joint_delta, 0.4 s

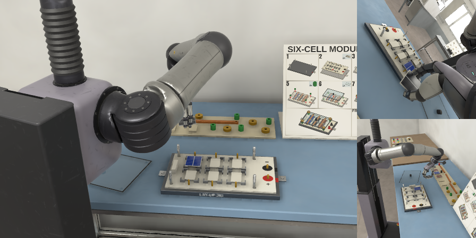R joints 107 11 58 74 129 105 20, 453 -47 107, -2 -1 -100, -84 -54 2, 41, tips 13 12 105, 20 65 105, 6 65 105, -8 35 51. Torso joints 793. Base. Camera -557 -611 694, 77 45 -45, 48 -87 -5

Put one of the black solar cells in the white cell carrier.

R552722460685619355805485t500505500i500497500m500497499r500500500 B500500500
